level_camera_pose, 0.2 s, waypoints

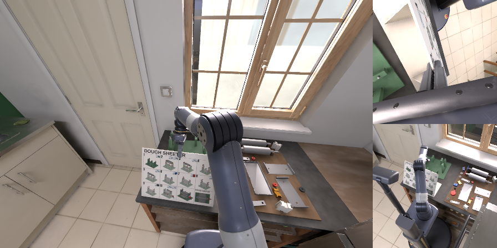R -35 545 429, -6 88 -47, -12 -48 -87, 3. Base. Camera 798, 0 61 79, 100 0 0
R491636357494588453488452413003 B500500500

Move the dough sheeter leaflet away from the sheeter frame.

R491633356494589454488454412000
